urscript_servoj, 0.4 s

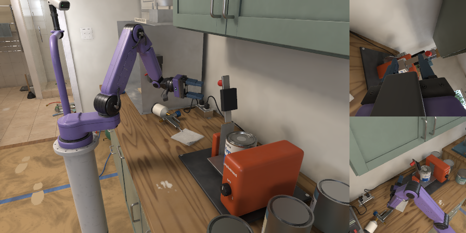R joints 6 -40 30 124 -94 85 78, 528 -9 1121, 63 -77 -4, -17 -19 97, 55. Camera 63 -869 1447, 34 84 -42, 93 -37 0
servoj([0.1068, -0.6957, 0.5217, 2.1629, -1.6411, 1.4913, 1.3652])
rq_move(106)

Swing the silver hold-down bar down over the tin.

servoj([0.2243, -0.6568, 0.5306, 2.2695, -1.8486, 1.6944, 1.2952])
rq_move(98)
